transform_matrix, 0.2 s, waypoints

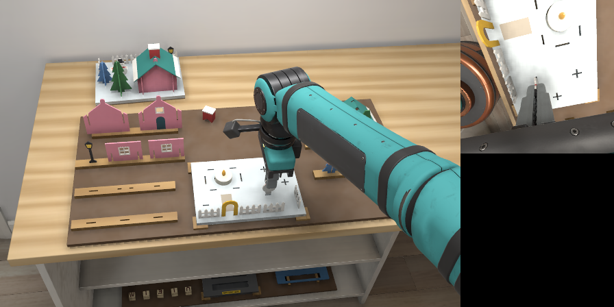R 550 312 68, 0 0 -100, 95 31 0, 2. Camera -107 299 841, 67 10 -73, 18 -98 3
matrix: -0.309 0.951 0.002 0.550 0.951 0.309 0.005 0.312 0.004 0.003 -1.000 0.068; gripper: 0.002

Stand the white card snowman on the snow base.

matrix: -0.309 0.951 0.002 0.551 0.951 0.309 0.005 0.312 0.004 0.003 -1.000 0.066; gripper: 0.000
